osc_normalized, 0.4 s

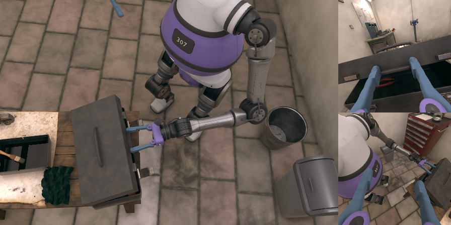R 325 -147 535, -14 79 -60, 98 2 -20, 100. L 617 133 216, 82 -57 -8, -57 -82 0, 70. Camera 892 447 1326, -38 -23 -90, -66 75 9

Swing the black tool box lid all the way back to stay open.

[0.000, 0.000, 0.000, 0.000, 0.000, 0.000, -1.00, 0.248, -0.172, 0.428, 0.059, 0.088, 0.002, -0.30]
